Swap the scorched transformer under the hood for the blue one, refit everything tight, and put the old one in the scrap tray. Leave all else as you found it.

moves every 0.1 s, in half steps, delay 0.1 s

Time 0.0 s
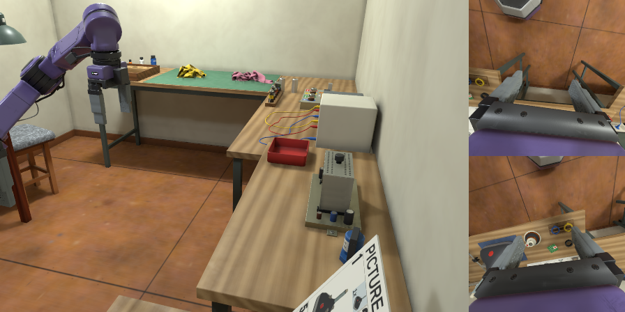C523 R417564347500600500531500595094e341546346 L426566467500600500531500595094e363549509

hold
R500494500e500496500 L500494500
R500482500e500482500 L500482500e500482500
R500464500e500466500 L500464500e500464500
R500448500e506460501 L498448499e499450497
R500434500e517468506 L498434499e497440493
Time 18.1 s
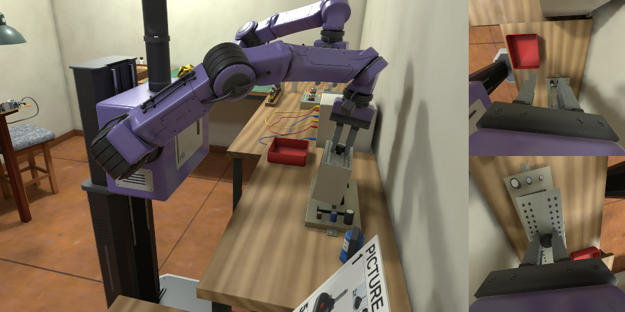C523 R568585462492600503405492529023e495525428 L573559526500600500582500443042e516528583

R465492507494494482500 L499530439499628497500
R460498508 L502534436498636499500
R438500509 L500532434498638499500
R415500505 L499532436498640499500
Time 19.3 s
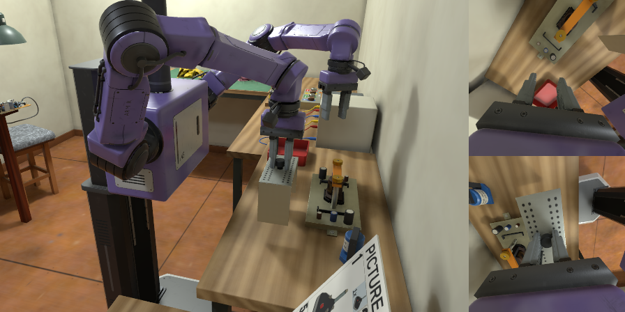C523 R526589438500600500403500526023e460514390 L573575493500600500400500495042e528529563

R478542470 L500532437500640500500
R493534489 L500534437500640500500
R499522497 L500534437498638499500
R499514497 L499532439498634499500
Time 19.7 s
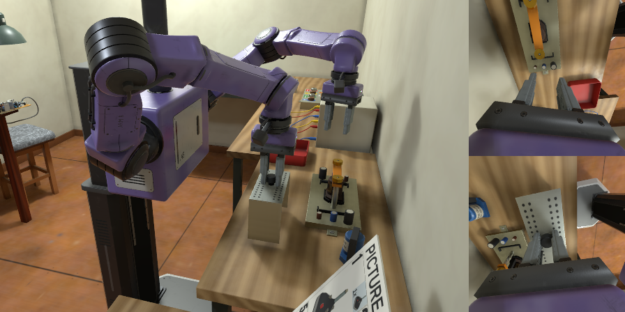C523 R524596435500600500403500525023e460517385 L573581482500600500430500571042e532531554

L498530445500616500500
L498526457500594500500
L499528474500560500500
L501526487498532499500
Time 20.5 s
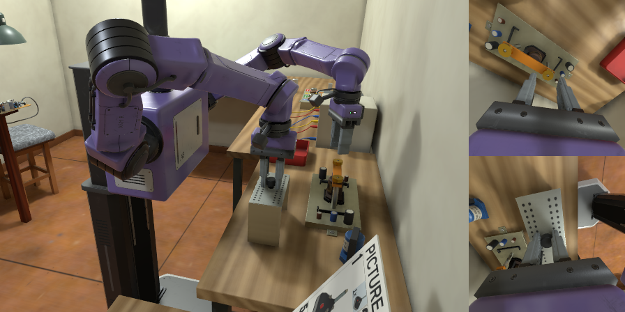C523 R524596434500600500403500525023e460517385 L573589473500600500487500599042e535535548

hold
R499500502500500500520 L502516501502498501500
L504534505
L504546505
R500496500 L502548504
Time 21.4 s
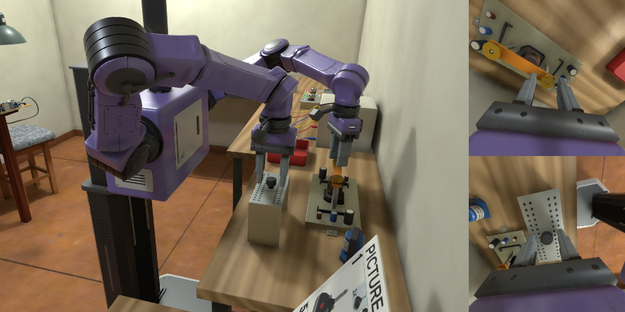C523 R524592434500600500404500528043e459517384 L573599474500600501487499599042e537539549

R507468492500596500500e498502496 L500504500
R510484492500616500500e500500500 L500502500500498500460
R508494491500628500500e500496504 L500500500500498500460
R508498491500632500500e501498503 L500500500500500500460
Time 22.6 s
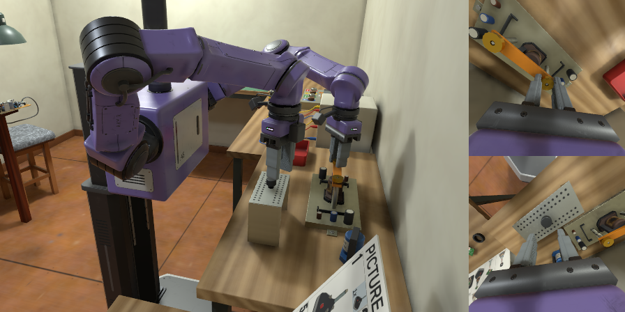C523 R528586430500600500578500562043e458516385 L573600474500600501454499589024e537539549

R508500491500628500500e489474533 L500500500500358500500
R508500491500616500500e485466545 L500500500500358500500
R507500492498592499500e487470541 L500500500500356500500
R505498496498564499500 L500500500500356500500
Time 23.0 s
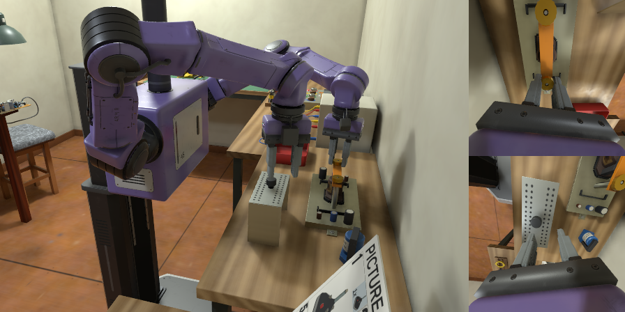C523 R529586428499600500600501493043e456511392 L574600474499600500403499524024e537540549

R502500497500536500500 L500500500500356500500
R501500498 L500500500500356500500
R500500500 L500500500500356500500
L500500500500358500500
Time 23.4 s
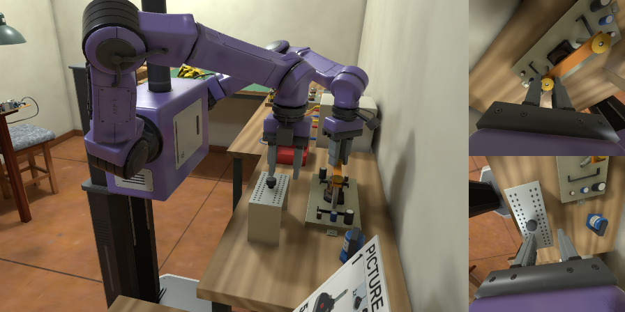C523 R530586427500600500596500471043e456510394 L574600474500600500419500442024e537540549

L500500500500358500500
L500500500500356500500
L500500500500356500500
L500500500500356500500
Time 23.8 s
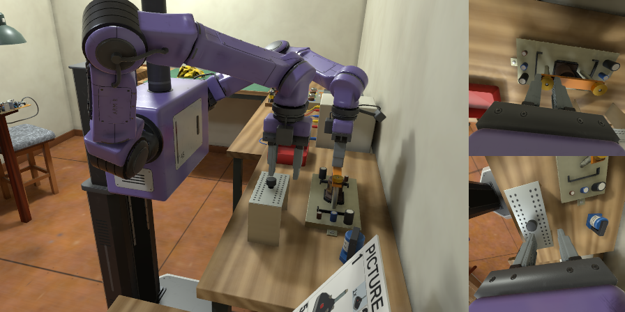C523 R530586428500600500596500471043e456510394 L574600474500600500502500400024e538540550

L500500500500358500500
L500500500500356500500
L500500500500356500500
L500498500500356500500
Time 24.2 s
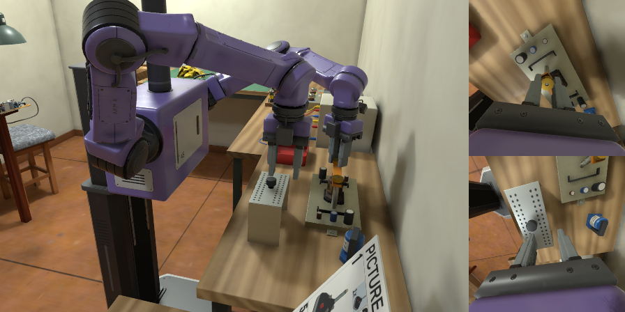C523 R530586428500600500596500471043e456510394 L574600474501600500577499436024e538540550

L500496500500358500500
L500492500500358500500
L500490500500356500500
L500490500500364500500
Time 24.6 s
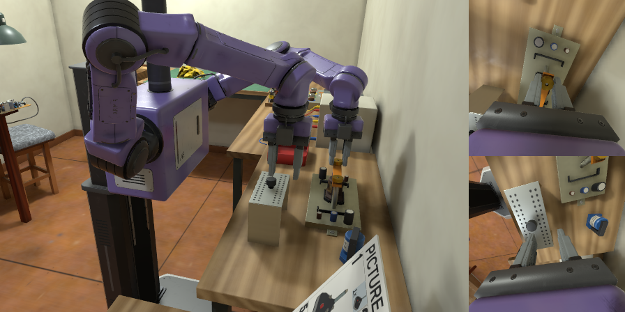C523 R530586428500600500596500471043e456510394 L574600474501600500600499506024e538541550

L500490500500404500500
L500490500500450500500
hold
hold
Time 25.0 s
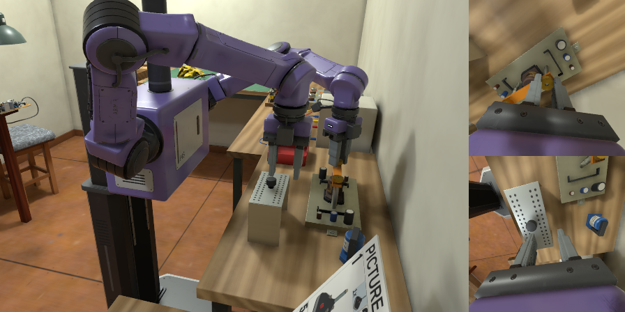C523 R530586428500600500596500471043e456510394 L574600474500600501583499556024e538541549

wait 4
R497500501
hold
hold
hold
L500490500500500500512
hold
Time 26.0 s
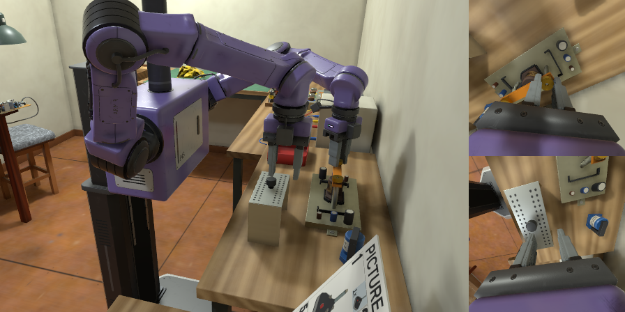C523 R530586428500600500596500471043e456510394 L574600474500600501583499556026e538541549

hold
hold
R500500500 L500502500500526500500
L500502500500570500500
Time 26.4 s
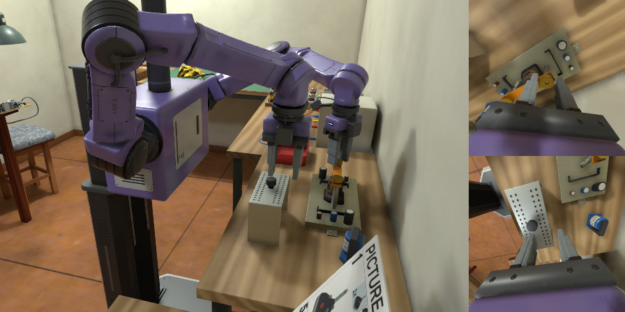C523 R530586428500600500596500471043e456510394 L574599474500600501585499553036e538540549

L500502500500612500500
L500500500500632500500
L500500500500638500500
L500500500500640500500
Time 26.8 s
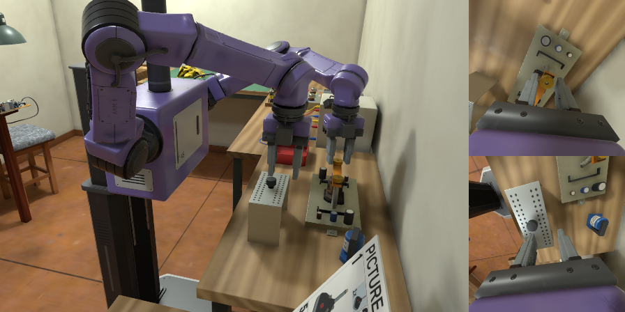C523 R529586428500600500596500471043e456510394 L574599474500600500599500485036e538540549

L500502500500642500500
L500502500500642500500
L500500500500640500500
L500500500500640500500
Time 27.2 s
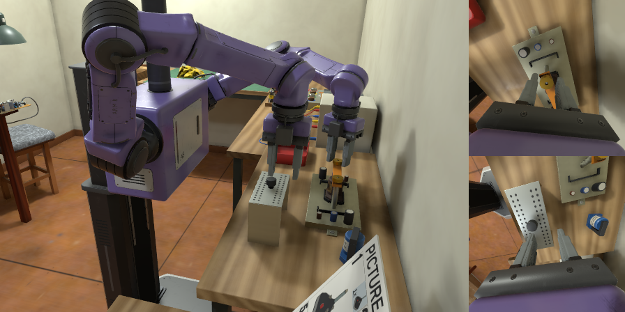C523 R529586428500600500596500471043e456510394 L574599474500600500545500411036e538540549

L500500500500640500500
L500500500498640499500
L500500500498642499500
L500500500500642500500
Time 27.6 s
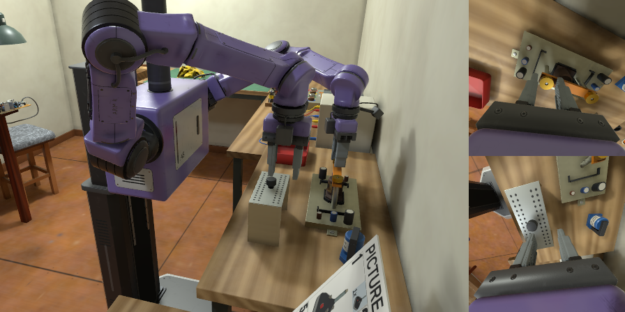C523 R529586428500600500596500471043e456510394 L574599474500600499463499407036e538540550

L498500499500642500500
L498500499500640500500
L500500500500640500500
L499502502500640500500
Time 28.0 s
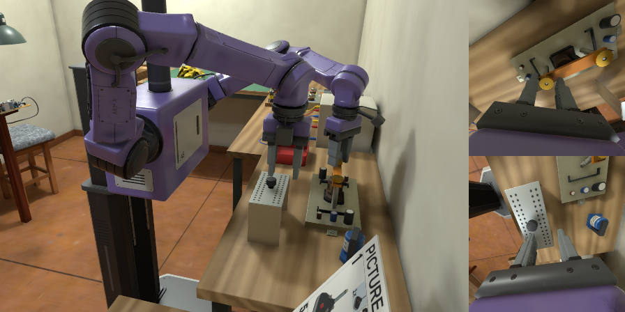C523 R529586428500600500596500471043e456510394 L574599473500600500410500457036e537540549

L499502502500640500500
L500502500500640500500
L500500500500640500500
L500500500500642500500
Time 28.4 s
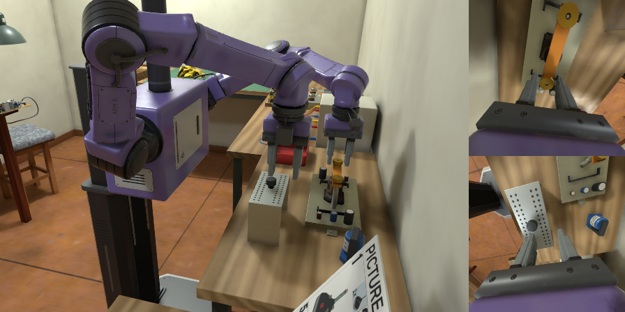C523 R529586428500600500596500471043e456510394 L574600474500600500412500548036e537540549

L500500500500642500500
L500500500500640500500
L500500500500640500500
L500502500500640500500
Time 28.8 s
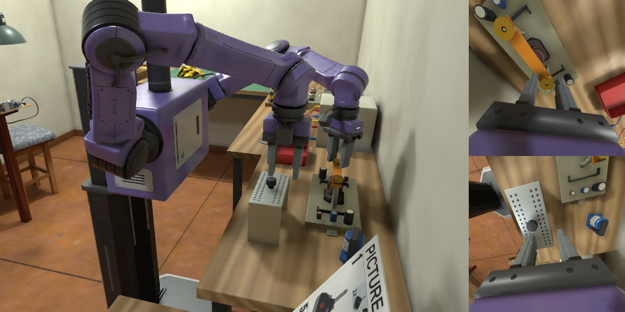C523 R529586428500600500596500471043e456510394 L574600474500600500478500598036e537539549

L500502500500616500500
L500500500500570500500
L499500502500530500464
hold
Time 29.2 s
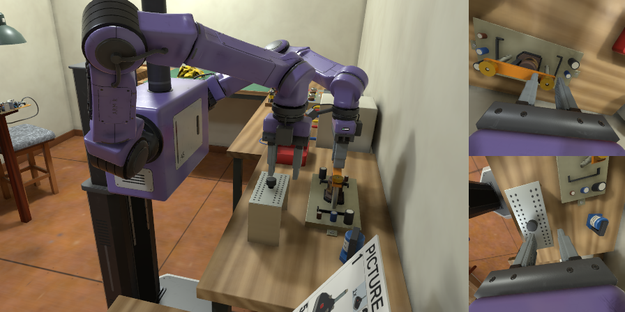C523 R529586428500600500596500471043e456510394 L574600474500600500519500598024e537539549

hold
hold
L500500500502474501500
L500500500500430500500
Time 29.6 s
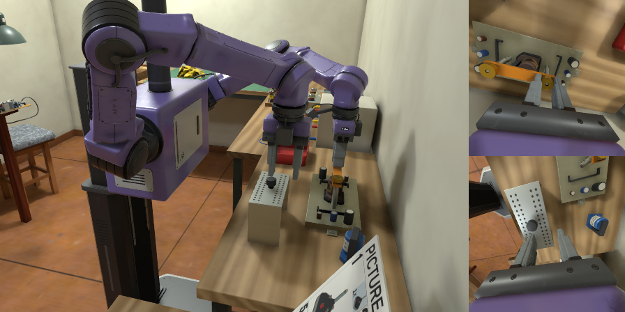C523 R529586428500600500596500471043e456510394 L574600474500600500511500599024e537539549

L500500500499390502500
L500500500499368502500
L500500500499360502500
L500500500499360502500
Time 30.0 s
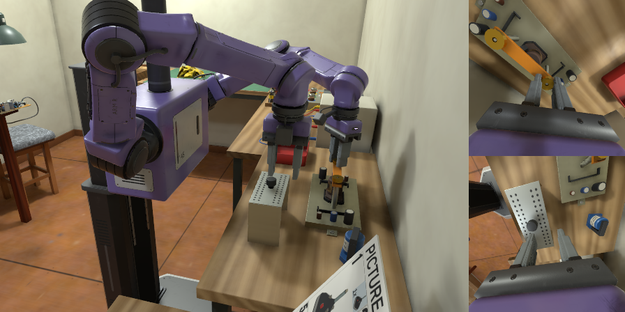C523 R529586428500600500596500471043e456510394 L574600474500600500448500585024e537540549

L500500500499360502500
L500500500500360500500
L500500500500358500500
L500500500500358500500
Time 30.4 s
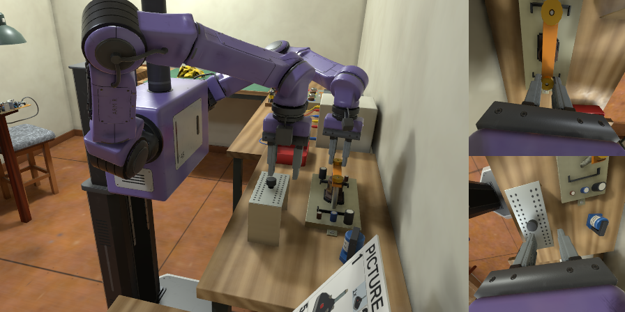C523 R529586428500600500596500471043e456510394 L574600474500600500402500517024e538540549

L500500500500358500500
L500500500500360500500
L500500500500360500500e498496499
L500500500500360500500
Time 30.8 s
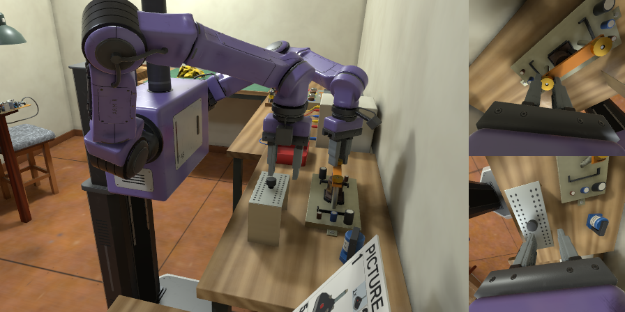C523 R529586428500600500596500471043e456510394 L574600474500600500429500430024e538540550

L500500500500360500500
L500500500500358500500
L500500500500358500500
L500500500500358500500
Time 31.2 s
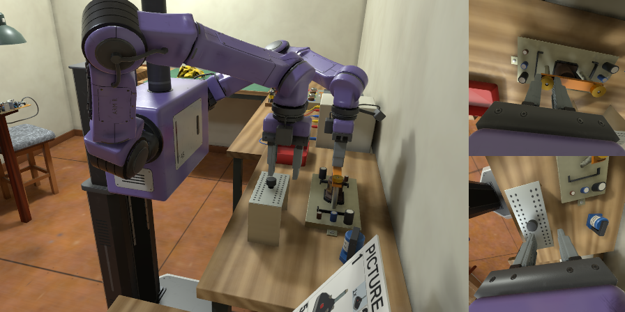C523 R529586428500600500596500471043e456510394 L573600474500600500506500400024e538540549

L500500500500360500500
L500500500500360500500
L500500500500360500500
L500500500500358500500
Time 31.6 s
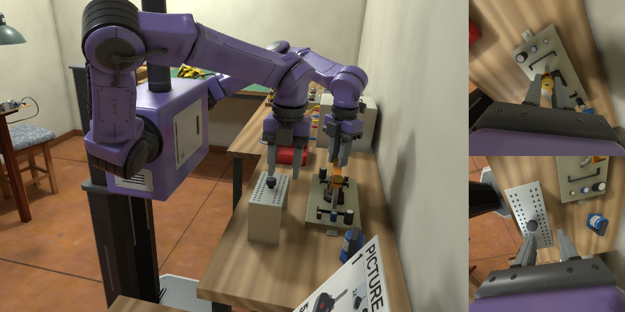C523 R529586428500600500596500471043e456510394 L574600474500600500578500438024e538540549

L500498500500358500500
L500494500500360500500
L500490500500360500500
L500490500500360500500
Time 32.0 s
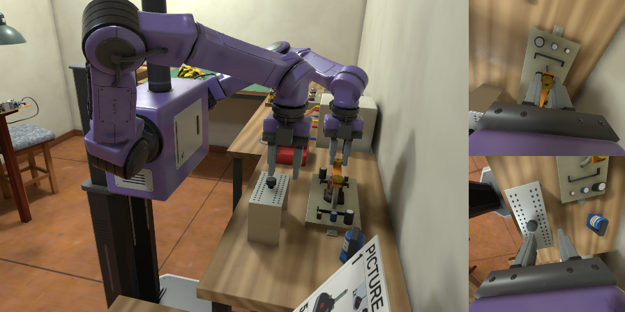C523 R530586428500600500596500471043e456510394 L574600474500600500599500517024e538541549

L500490500500384500500
L500490500500428500500
hold
hold
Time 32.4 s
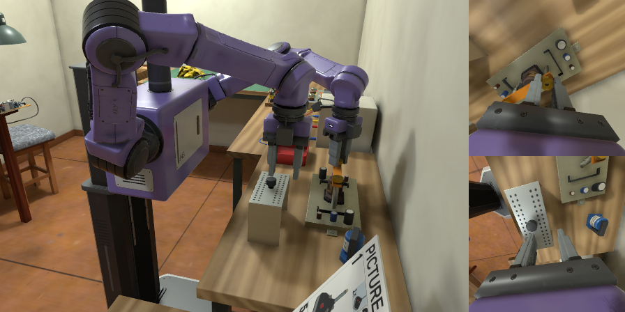C523 R530586428500600500596500471043e456510394 L574600474500600501583500556024e538541549

hold
hold
L500490500500500500512
hold
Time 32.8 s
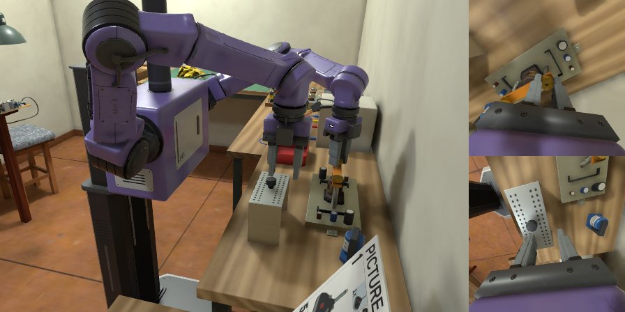C523 R530586428500600500596500471043e456510394 L574599474500600500583500556036e538541549

hold
R500500500
L500502500500526500500
L500502500500572500500
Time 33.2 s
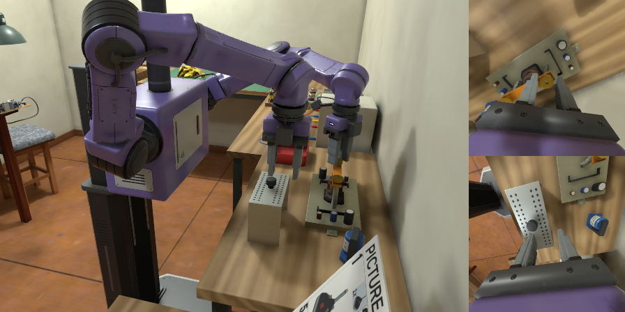C523 R530586428500600500596500471043e456510394 L574598474500600500587500549036e538540549

L499502502500612500500
L500502500500632500500
L500500500500638500500
L500500500500640500500
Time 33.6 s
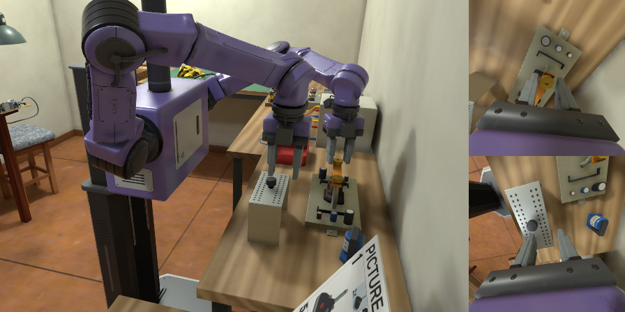C523 R529586428500600500596500471043e456510394 L574599474500600500597500474036e538540549

L500500500500642500500
L498500499500642500500
L498500499498640499500
L500500500498640499500
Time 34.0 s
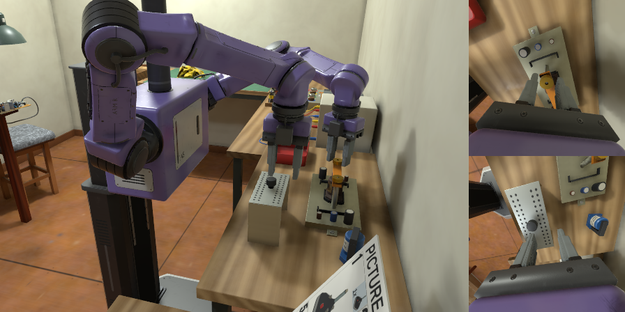C523 R529586428500600500596500471043e456510394 L574599473500600500554500416036e538540549

L500502500500640500500
L500502500500640500500
L500500500500640500500
L500500500498642499500
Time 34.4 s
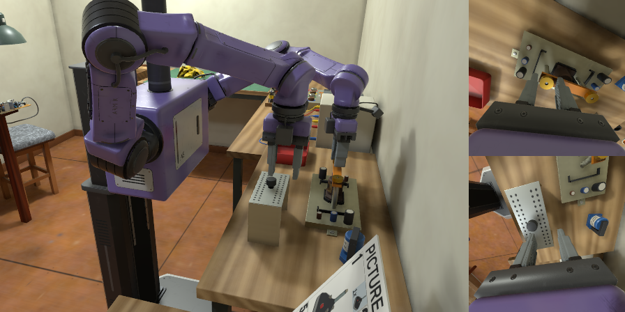C523 R529586428500600500596500471043e456510394 L574599473500600500463500407036e538540549

L500500500498642499500
L500500500500640500500
L500500500500640500500
L500500500500640500500
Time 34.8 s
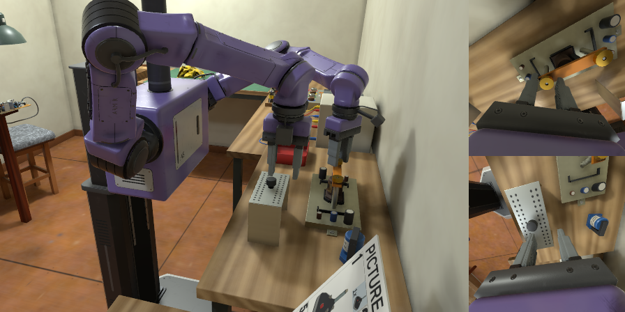C523 R529586428500600500596500471043e456510394 L574599473499600500406499466036e537540549

L500502500500642500500
L499502502500642500500
L499500502500640500500
L500500500500640500500
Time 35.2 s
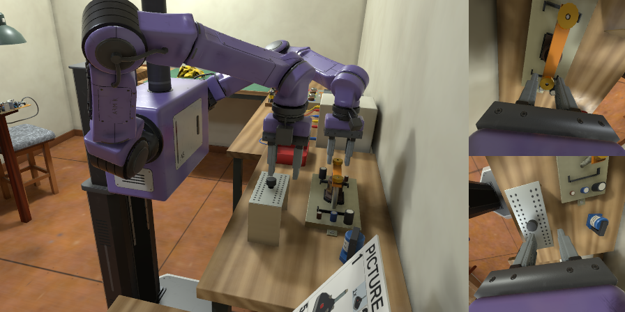C523 R529586428500600500596500471043e456510394 L574599474499600500408499539036e537540549

L500500500500640500500
L500502500500640500500
L500502500500640500500
L500500500500642500500
